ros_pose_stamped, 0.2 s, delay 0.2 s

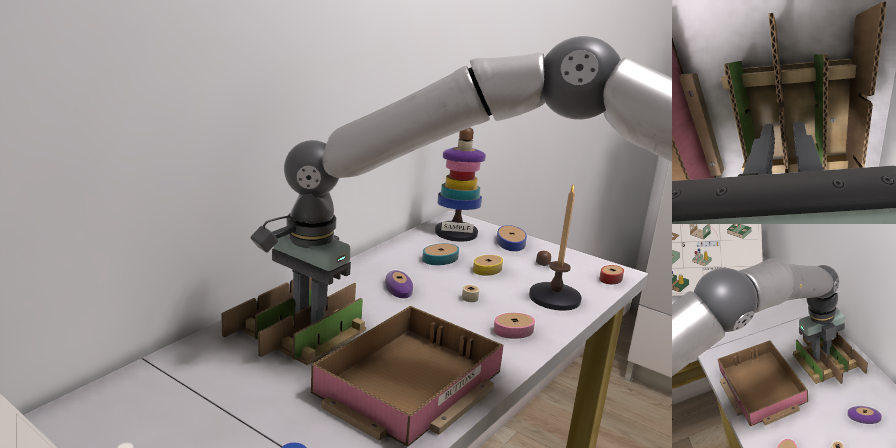R 679 228 36, 0 0 -100, 100 0 0, 20. Camera 16 963 599, 59 -70 -39, -76 -65 3
pose: {position: {x: 0.6789, y: 0.2279, z: 0.0358}, orientation: {x: 0.706, y: 0.708, z: -0.002, w: 0.000}}
gripper: {position: 0.0200}

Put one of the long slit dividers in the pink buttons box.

gripper: {position: 0.0000}
